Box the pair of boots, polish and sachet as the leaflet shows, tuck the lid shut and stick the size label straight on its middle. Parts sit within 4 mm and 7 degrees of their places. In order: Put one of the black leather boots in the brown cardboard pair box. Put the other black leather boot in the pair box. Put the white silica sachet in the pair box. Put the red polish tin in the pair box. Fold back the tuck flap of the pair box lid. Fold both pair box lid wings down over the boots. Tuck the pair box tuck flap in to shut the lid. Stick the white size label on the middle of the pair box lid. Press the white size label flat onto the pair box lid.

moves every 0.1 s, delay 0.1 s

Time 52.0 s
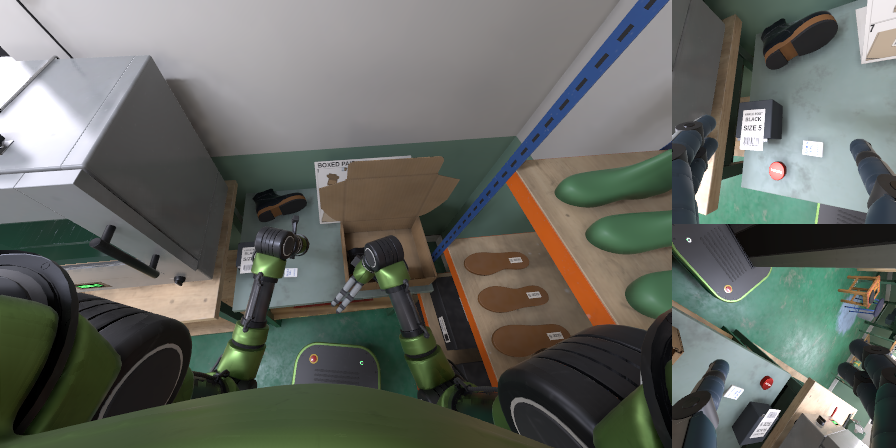C559 R504691305449576460463438430110t500436651i512569647m488559647e556658237 L453685348460580546591541507126t500573645i512429646m488429647e439657240

L474484499499477490500
L474484498499477490500
L474485498499477491500
L474484498499477491500
L474484498499477490500
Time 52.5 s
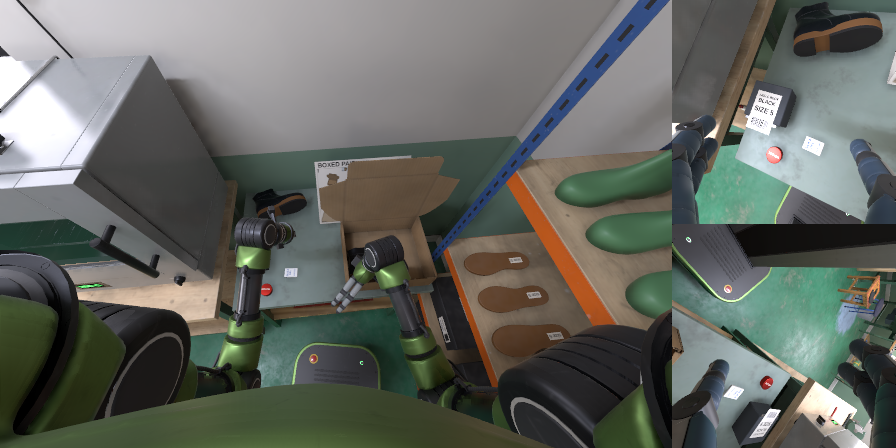C559 R504691305449576460463438430110t500436651i512569647m488559647e556658237 L442679347460586532589528536126t500573645i512429646m488429647e442658243

L474484498499477490500
L474484498499476490500
L474484497499476490500
L474484497499477490500
L474484497499477490500
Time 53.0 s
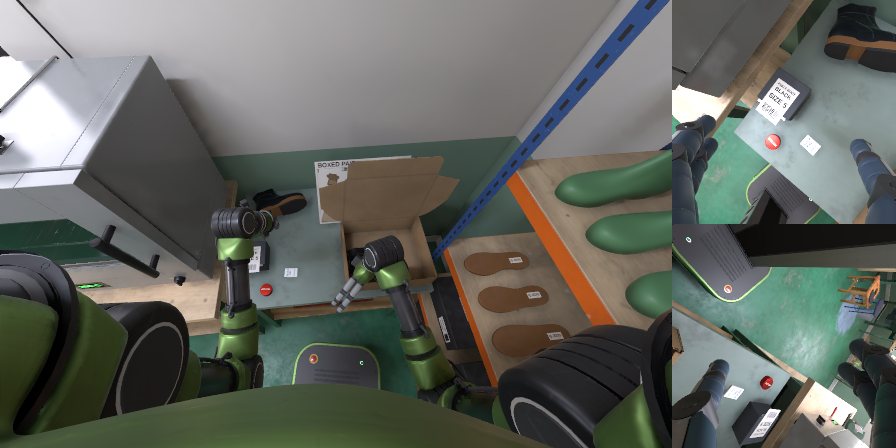C559 R504691305449576460463438430110t500436651i512569647m488559647e556658237 L431673347465592517575517564126t500573645i512429646m488429647e443658248

L474484497499477490500
L474485496499477490500
L474485496499477490500
L474485496499477490500
L474484496500478491500
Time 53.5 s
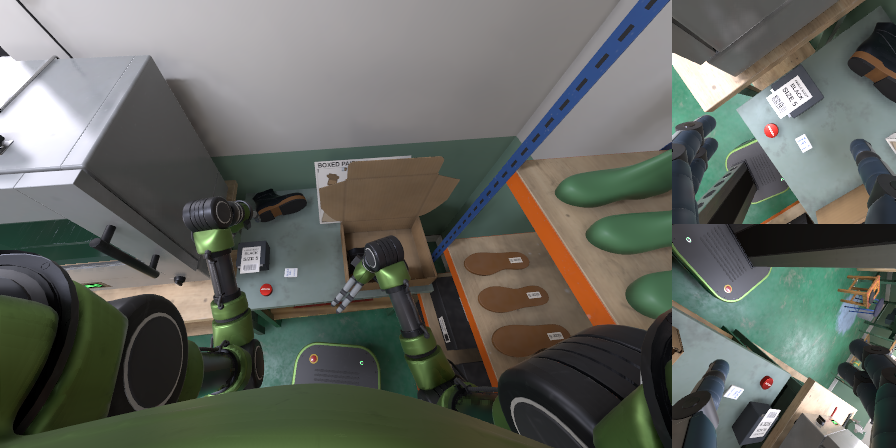C559 R504691305449576460463438430110t500436651i512569647m488559647e556658237 L421667345475597506553508584126t500573645i512429646m488429647e442658255

L481488496500483494500
R500500499
L496497498500496499500
hold
hold
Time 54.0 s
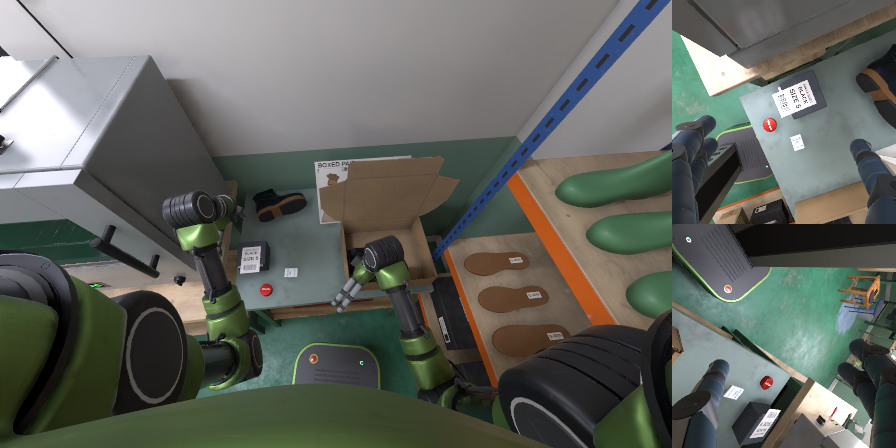C559 R504691305449576460463438430110t500436651i512569647m488559647e556658237 L415664344482598502538505593126t500573645i512429646m488429647e441658259

hold
B500499497
B501495487
B502489473
B504483458
B504478445
